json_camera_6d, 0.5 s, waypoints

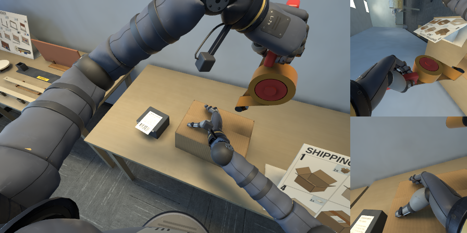R 102 -2 681, -56 -19 81, 67 -68 31, 96, tips 20 -11 123, 21 105 125, 4 107 126, -12 107 122, -26 105 101. L 225 -141 367, 44 -5 90, -82 -42 39, 16, tips 15 -30 124, 21 -61 125, 5 -60 126, -12 -59 122, -27 -58 109. Base. Head 12 53. Camera 695, 0 -61 -79
{"right": {"position": [0.102, -0.002, 0.681], "rotation": [-0.491, -0.711, -0.504, 0.669, -0.678, 0.305], "gripper": 0.096, "thumb": [0.020, -0.011, 0.123], "index": [0.021, 0.105, 0.125], "middle": [0.004, 0.107, 0.126], "ring": [-0.012, 0.107, 0.122], "little": [-0.026, 0.105, 0.101]}, "left": {"position": [0.225, -0.141, 0.367], "rotation": [-0.354, 0.908, 0.223, -0.824, -0.416, 0.385], "gripper": 0.016, "thumb": [0.015, -0.030, 0.124], "index": [0.021, -0.061, 0.125], "middle": [0.005, -0.060, 0.126], "ring": [-0.012, -0.059, 0.122], "little": [-0.027, -0.058, 0.109]}, "base": [0.000, 0.000, 0.000], "head": [0.203, 0.919]}

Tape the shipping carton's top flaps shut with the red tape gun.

{"right": {"position": [0.102, 0.001, 0.686], "rotation": [-0.488, -0.716, -0.499, 0.672, -0.673, 0.309], "gripper": 0.096, "thumb": [0.009, -0.013, 0.123], "index": [0.021, 0.105, 0.124], "middle": [0.004, 0.107, 0.125], "ring": [-0.013, 0.107, 0.122], "little": [-0.030, 0.102, 0.104]}, "left": {"position": [0.311, -0.113, 0.392], "rotation": [-0.233, 0.964, 0.130, -0.808, -0.266, 0.525], "gripper": 0.001, "thumb": [0.018, -0.068, 0.107], "index": [0.019, -0.034, 0.113], "middle": [0.004, -0.050, 0.122], "ring": [-0.012, -0.054, 0.120], "little": [-0.026, -0.057, 0.109]}, "base": [0.000, 0.000, 0.000], "head": [0.216, 0.914]}
